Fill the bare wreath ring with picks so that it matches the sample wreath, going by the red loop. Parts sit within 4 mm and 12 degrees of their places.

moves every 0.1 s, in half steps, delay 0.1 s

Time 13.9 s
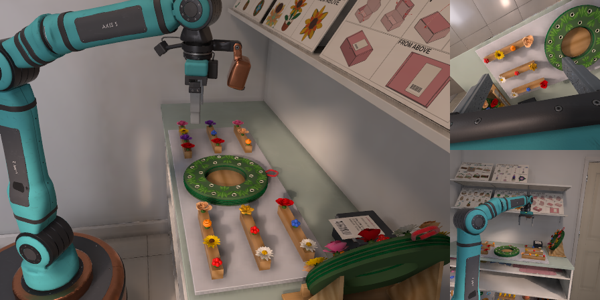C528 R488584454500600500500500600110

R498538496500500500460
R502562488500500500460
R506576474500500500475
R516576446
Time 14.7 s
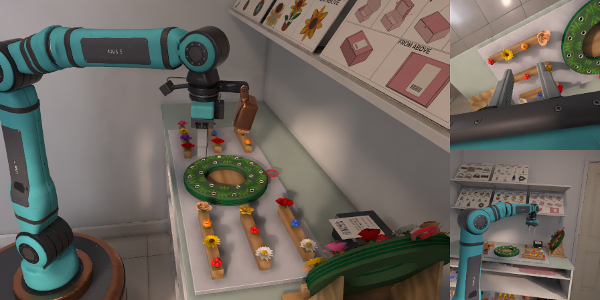C528 R493603438499600501500499600037

R536502376
R532530390
R526564408
R518598432
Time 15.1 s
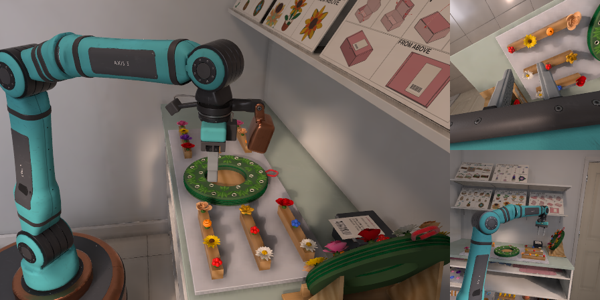C528 R500606416500600500500500600037

R512616454
R508624472
R504624482
R500614490
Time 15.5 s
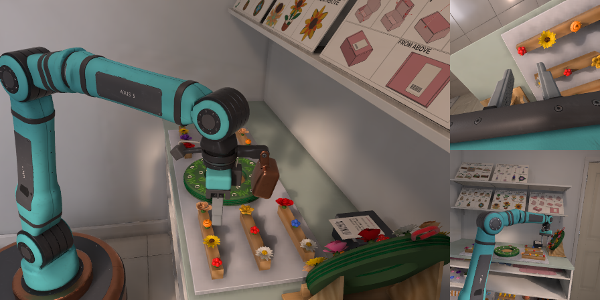C528 R502627408500600500500500600037

R500598494
R500576498
R498556500
R498530502
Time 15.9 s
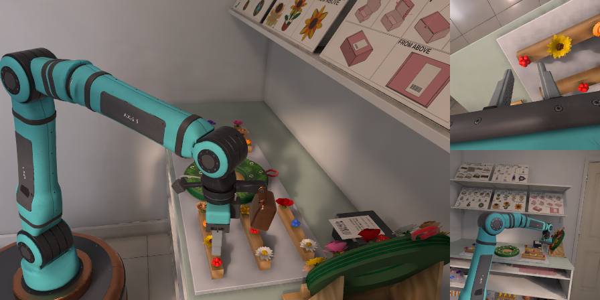C528 R503644406500600500500500600037

R498512502
hold
hold
hold
hold
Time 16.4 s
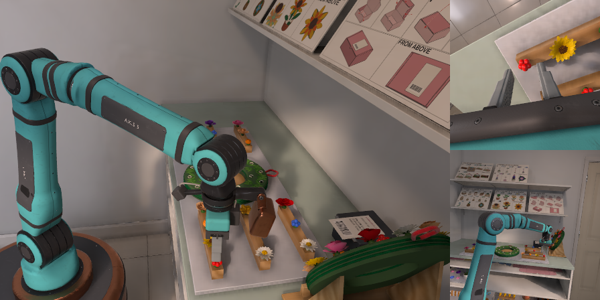C528 R503647406500600500500500600037

hold
R496494502
R496494504
R496494504
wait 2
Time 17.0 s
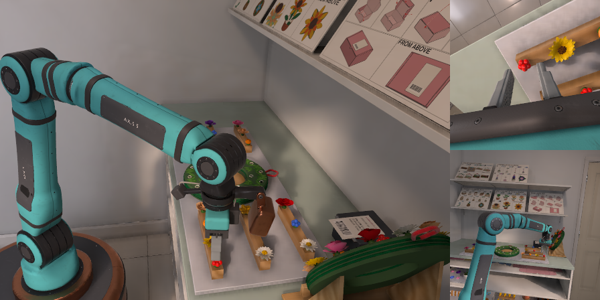C528 R502647407500600500500500600037

R500512500
R500528500
R500538500
R500536500
R498526502
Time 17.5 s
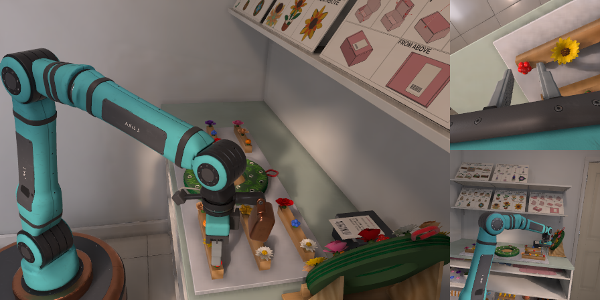C528 R503651407500600500500500600037

R498516502
R498508502
R498502502500502500479
hold
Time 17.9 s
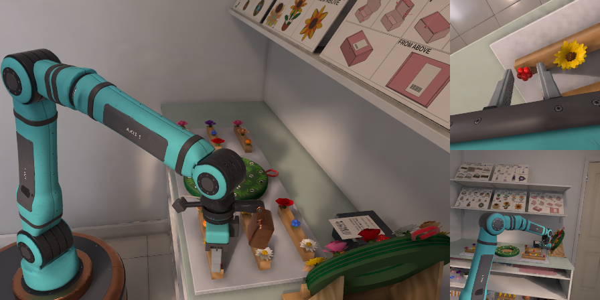C528 R503655406500600500500500600037

R498498502
hold
hold
R498498502500500500493
R498498502500500500504
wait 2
R498478502
R498458504
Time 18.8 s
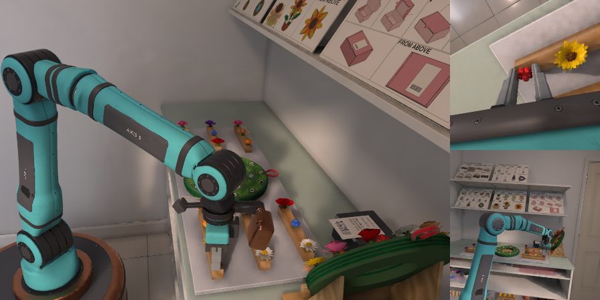C528 R503656406500600500501500600023

R500434512
R504424526
R515432560
R523452592
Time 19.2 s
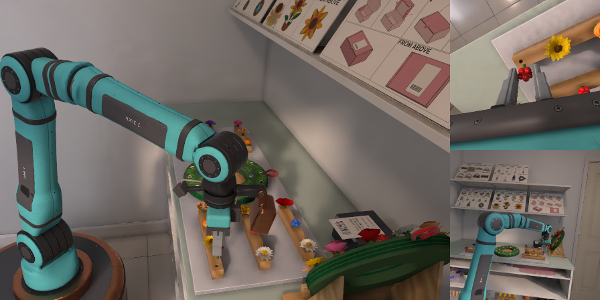C528 R503645409500600500501500600023

R529474618
R529488626
R529494628
R529496628
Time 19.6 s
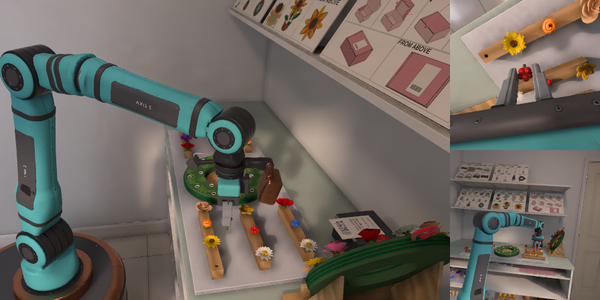C528 R509640429500600499501501600023

R531498628
R531498628
R531498628
R531498628
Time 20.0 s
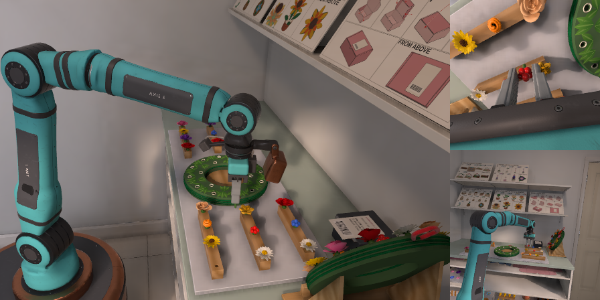C528 R514640451500600499501501600023

R531498628
R531500628
R531498628
R531500628
